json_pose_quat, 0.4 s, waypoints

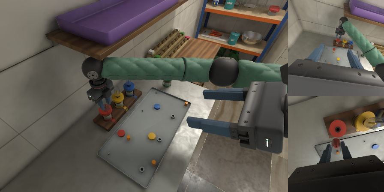R 1007 -58 174, -1 0 -100, 0 -100 0, 31. L 605 8 487, 88 -3 -47, -3 -100 1, 75. Base. Camera 599 232 725, 37 -57 -73, -84 -54 -1
{"right": {"position": [1.007, -0.058, 0.174], "rotation": [0.000, -1.000, -0.001, 0.005], "gripper": 0.031}, "left": {"position": [0.605, 0.008, 0.487], "rotation": [0.013, 0.858, -0.012, 0.513], "gripper": 0.075}, "base": [0.000, 0.000, 0.000]}

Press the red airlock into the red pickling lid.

{"right": {"position": [1.043, -0.071, 0.170], "rotation": [-0.001, -1.000, -0.001, 0.001], "gripper": 0.021}, "left": {"position": [0.605, 0.009, 0.487], "rotation": [0.012, 0.858, -0.013, 0.513]}}
